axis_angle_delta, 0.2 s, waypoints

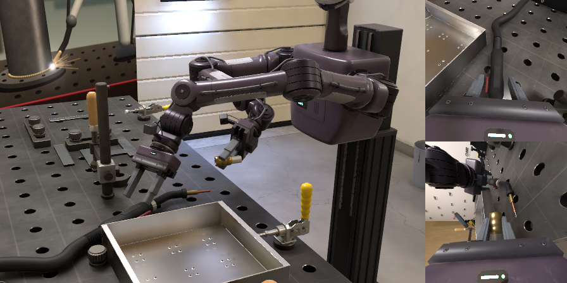R 505 145 94, 81 48 -35, -14 -42 -90, 24. L 762 201 64, 62 34 -71, 47 -88 -1, 54. Camera 1109 1347 647, -40 -85 -35, -91 42 1

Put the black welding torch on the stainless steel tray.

right position: 0.1 4.5 0.2; rotation: -0.44 -0.69 -0.57 4.4; gripper: 0.0
left position: 1.0 0.3 0.1; rotation: 0.22 -0.47 0.85 1.8
